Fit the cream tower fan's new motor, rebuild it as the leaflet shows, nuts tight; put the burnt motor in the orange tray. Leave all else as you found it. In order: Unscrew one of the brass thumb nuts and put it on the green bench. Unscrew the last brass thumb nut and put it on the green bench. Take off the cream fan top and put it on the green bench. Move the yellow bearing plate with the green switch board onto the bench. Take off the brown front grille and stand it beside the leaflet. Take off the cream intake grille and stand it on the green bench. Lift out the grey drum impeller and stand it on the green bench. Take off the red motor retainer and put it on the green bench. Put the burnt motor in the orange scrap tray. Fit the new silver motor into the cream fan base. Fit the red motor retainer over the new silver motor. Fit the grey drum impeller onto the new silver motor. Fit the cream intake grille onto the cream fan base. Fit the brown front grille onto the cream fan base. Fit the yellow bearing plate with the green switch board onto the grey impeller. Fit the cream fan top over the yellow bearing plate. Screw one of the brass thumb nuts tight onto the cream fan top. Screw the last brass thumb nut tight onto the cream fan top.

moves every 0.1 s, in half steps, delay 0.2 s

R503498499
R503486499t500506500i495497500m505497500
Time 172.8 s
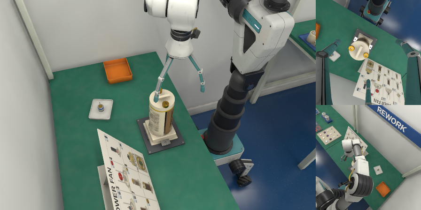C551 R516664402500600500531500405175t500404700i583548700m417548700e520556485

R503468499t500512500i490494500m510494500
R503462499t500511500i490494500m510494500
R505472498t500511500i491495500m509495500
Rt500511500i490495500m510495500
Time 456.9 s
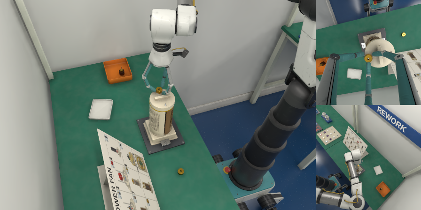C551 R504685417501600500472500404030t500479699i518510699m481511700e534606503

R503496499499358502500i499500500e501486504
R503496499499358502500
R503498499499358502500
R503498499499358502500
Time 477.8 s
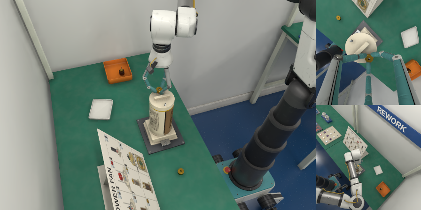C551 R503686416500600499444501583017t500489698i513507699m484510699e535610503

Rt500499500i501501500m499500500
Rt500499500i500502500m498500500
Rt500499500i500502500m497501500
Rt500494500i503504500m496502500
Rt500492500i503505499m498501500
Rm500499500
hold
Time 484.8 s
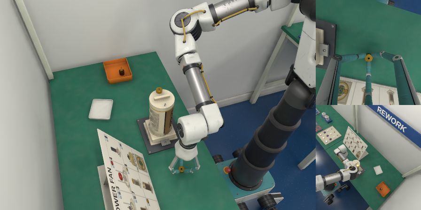C551 R528739359500600500509500400018t500486698i513509699m486509699e526633445

R481390536500398500500
R482382540502388501500
R481380542502384501500e476394545
R480380544502384501500e482392551
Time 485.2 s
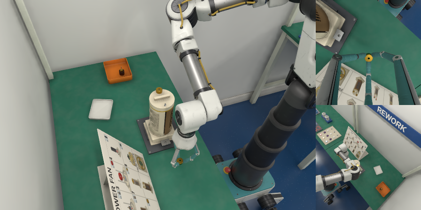C551 R525726364500600499549499413018t500486698i513509699m486509699e521621450

R480380546502384501500
R482378547503384499500
R482378547503384499500t500521492i469481484m531482484
R480382546502384501500
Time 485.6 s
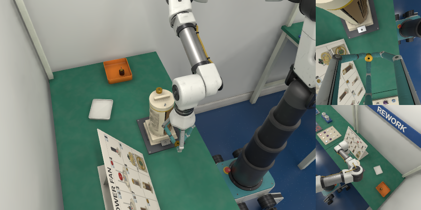C551 R521706371499600499593500463018t500486698i513509699m486509699e518603459

R478392552500384500500e513426566
R473406559500384500500e517440567
R469432572502386501500e522456577
R464458581502392501500e524474576
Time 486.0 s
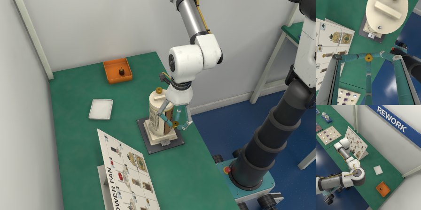C551 R517684381500600499593501537018t500486698i513508699m486509699e520586472

R465482577502408501500
R470496564502428501500
R481512542502454501500
R490524522502474501500t500521493i468483484m530481485
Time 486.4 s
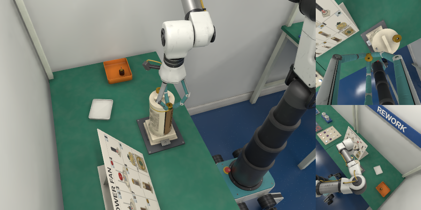C551 R511678392500600499561501580018t500486698i513508699m486509699e523583481

R499522508
hold
R503502499
R503500497500500500500
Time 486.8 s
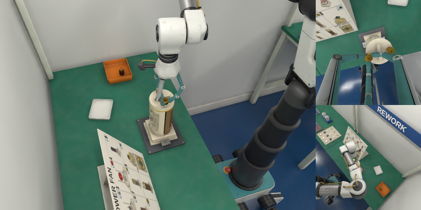C551 R508681398500600500543500591018t500486699i513508699m486508699e524585485

hold
R503498497
R504498499
R506500502
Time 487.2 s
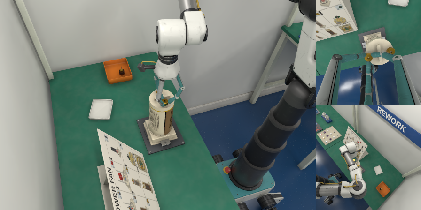C551 R508681398500600500542500591018t500486699i513508699m486508699e524585485

R506502502
R506506502
R504508499
R503508499
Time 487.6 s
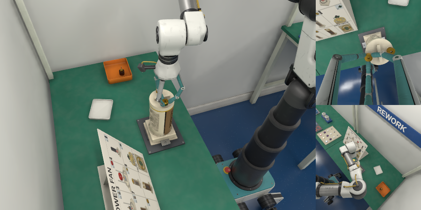C551 R508682398500600500542500591018t500486699i513508699m486508699e524586486

R503508499
R503508499
R503506499
hold
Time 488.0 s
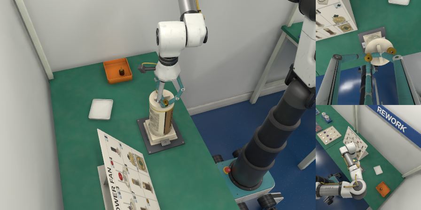C551 R509683399500600500542500591018t500486699i513508699m486508699e524587486

Ri470481485m531483485
hold
hold
R501498496500504500500
R501498496500522500500t500520493i472483486m529484486
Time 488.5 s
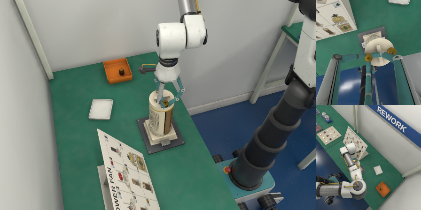C551 R509685399500600500542500591018t500486699i513508699m486508699e524587486

R503498497500548500500t500518494i473484487m527485488
R503498497500584500500t500517494i474485488m526485488e503502510
R503498499500614500500t500516495m524484489
R503498499500632500500i474487489m523484489
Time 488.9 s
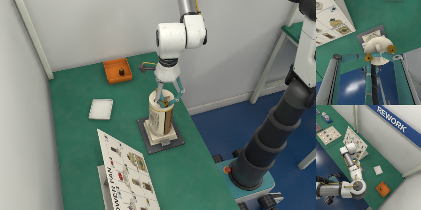C551 R509685399500600500562500579018t500486699i514507699m487510699e524588486

R501498496500640500500e502506507
R501498496499642502500t500516495i475488489m522485490
R501498496500642500500
R503498497500642500500e502506505
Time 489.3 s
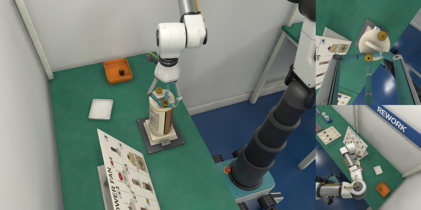C551 R509685399500600500597500523018t500485699i514508699m487509699e524588486

R503498497500642500500
R503498497500642500500
R501498496500642500500t500515495i475489489m521485490
R501498496500642500500e502508507
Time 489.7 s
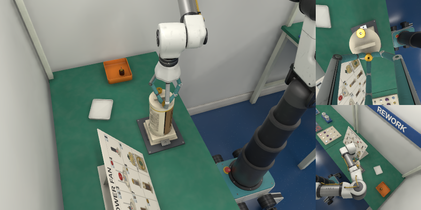C551 R509685399500600500583500445018t500485699i514507699m487509698e524589486

R501498496500644500500
R501498496500644500500
R501498496500642500500e500506506
R501498496500642500500i475490490m520486491
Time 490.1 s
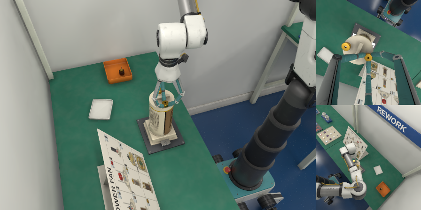C551 R509685399500600500506500400018t500484699i514507699m487508698e524591486

R501498498500642500500
R501498498500642500500
R501498498499642502500e504510508
R503498499499642502500
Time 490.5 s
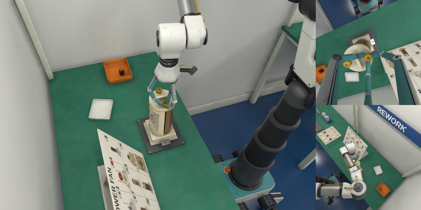C551 R509685399500600500432501427018t500484699i513507699m486507698e524593486

R503498499500642500500e502504505
R503498499500642500500
R503498499500642500500
R503498499500642500500i477489491e504512508
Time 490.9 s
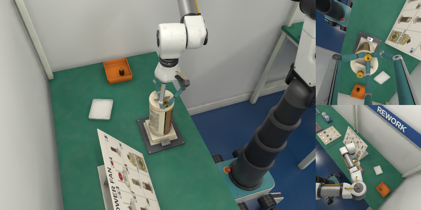C551 R509685399500600500400500490018t500484699i513507699m486507698e524594487

R503498499500642500500
R503498499500642500500e502506505
R503498499500634500500t500517495m523487491
R503498499500594500500
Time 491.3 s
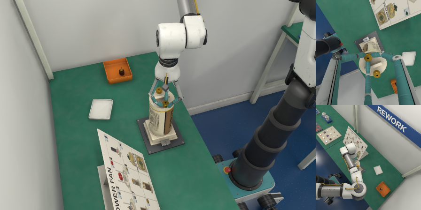C551 R509685399501600500433500574018t500484699i512508699m485507699e525596487

R503498499500552500500
hold
Rt500516495i478487491m523486490
hold
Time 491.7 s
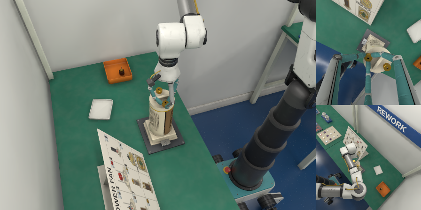C551 R509685399501600500468500595018t500485699i513508699m485508699e525596488

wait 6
R503500499500494500500t500508498i489494496m512493496
R503500499500482500500t500499500i500500501m500500501
R503500499500444500500i501500500m499500500
R503500499501404503500t500499500i501500500m499501500e500492500
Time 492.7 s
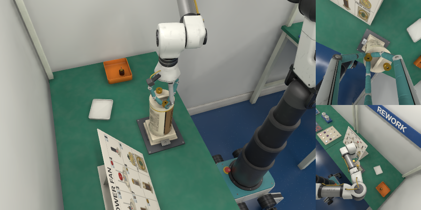C551 R509685399501600500466501594020t500484700i513508699m484508699e525596488

R503500499501374503500t500499499i502501499m499502499
R503498499499362502500t500498500i502501500m499502500
R503498499500358500500t500497500i503502500m498501500e500490500
R503496499500358500500i502501500m499500500
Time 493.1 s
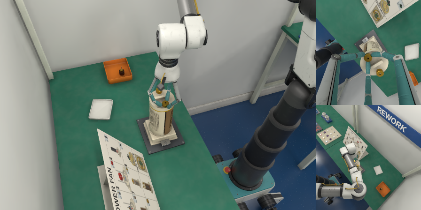C551 R509685399500600500423500564024t500481699i515509699m483509699e525595487

R503496499500358500500t500499500
R503498499500358500500e501492503
R503498499500358500500m500501500
R503498497500358500500i501500500m500501500
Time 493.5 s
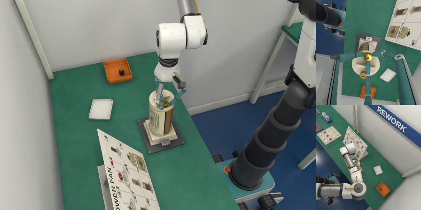C551 R509685399500600500401500487028t500479699i517510699m482509699e524594487

R503498497502358501500
R505498498502358501500t500499500
R503498499500358500500m499501500e499484502
R503498499500358500500i501501500
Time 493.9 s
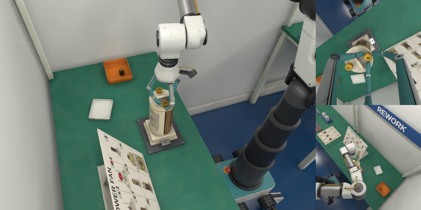C551 R509685399500600500442500419029t500479699i518510699m482510699e524593487

R503498499500358500500
R503498499499358502500e502488505
R503498499499358502500
R502496501499358502500
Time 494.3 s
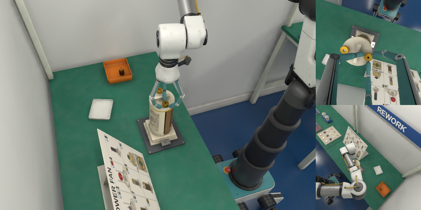C551 R509685399500600500530500405031t500478699i519511699m481511699e524591486

R503498499500358500500
R503498499500358500500
R503498499502358501500
R503498497499358502500
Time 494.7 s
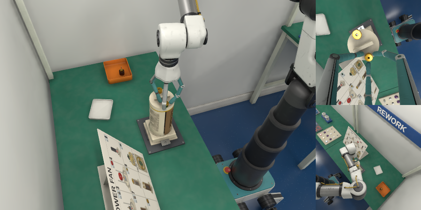C551 R509685399500600500586500449031t500478699i519511699m481511699e524590487

R503496497499358502500
R503496499500358500500e501482503
R503498499500358500500
R503498499502358501500
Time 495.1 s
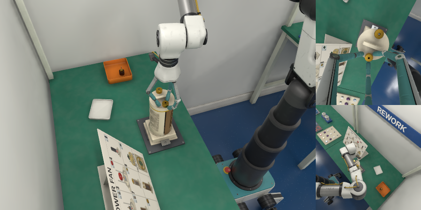C551 R509685399500600499596500528031t500478699i519511699m481511699e524590487

R503498499499358502500e502490505
R503498499499366502500i502500501
R504498499500404500500
R504498499500448500500
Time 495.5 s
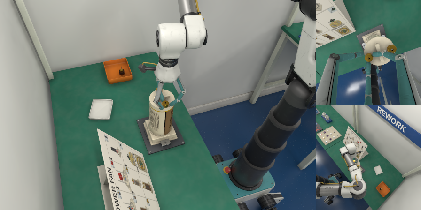C551 R509685399500600500545500590030t500478699i518511699m481511699e524587486

hold
hold
hold
hold
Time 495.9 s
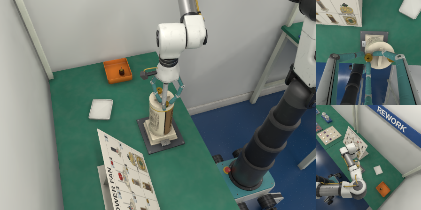C551 R509685399500600500514500599031t500478699i519511700m481511699e524586486

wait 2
R503498499500502500500t500504500i496498500m502499501
R503498499500504500500t500505500i495497500m503498501
R503498499500506500500t500505500i495497500m504498500
R503498499500510500500t500505500i495497500m505497500
R503498499500520500500t500505500i499499500m505497500
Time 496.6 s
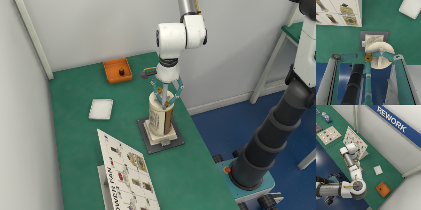C551 R509685399500600500516500599023t500483699i515509700m484509700e524587486

R503498499502534501500t500504499i494496498m506496498
R503498499502566501500t500510496i485491494m514491494
R503498499500600500500t500517493i476488490m522487490e502500505
R503498499500624500500t500518493i476488489m522486490
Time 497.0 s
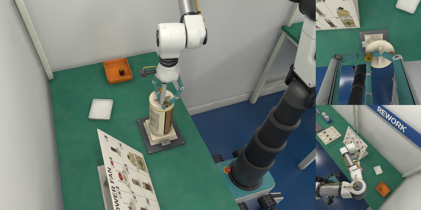C551 R509685399500600500528500596020t500484700i515507700m485509700e524587486

R503498499500636500500t500516494
R503496499500638500500
R503496499500640500500m521485490e501508503
R503496497500640500500i476489490
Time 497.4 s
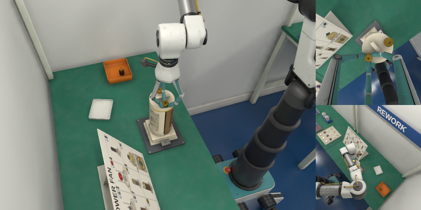C551 R509685399500600500583500555018t500485699i514507699m486509700e524587486

R503496497500640500500
R503498497500640500500e503506503
R503496497500640500500
R503496497500640500500
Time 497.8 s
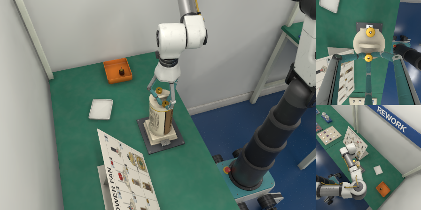C551 R509685399500600500595500468018t500485699i514507699m486509699e524589486

R501496496500640500500
R501496496500640500500e502508507
R501496496500640500500
R501496496500638500500
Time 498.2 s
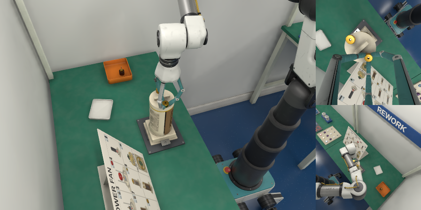C551 R509685399500600500551500414018t500485699i514507699m486508699e524590487

R501496496500638500500e501504504
R501496498500640500500
R501496498500640500500
R503498499500640500500
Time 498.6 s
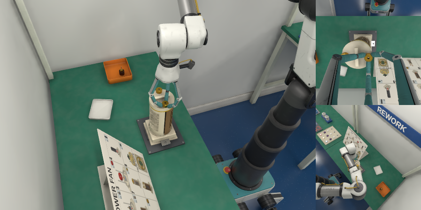C551 R509685399500600500473500404018t500485699i514507699m486508699e524592487

R503498499500640500500e502510505
R503498499500640500500
R503496499500640500500i475490490m520485491
R503498499500640500500e502508505
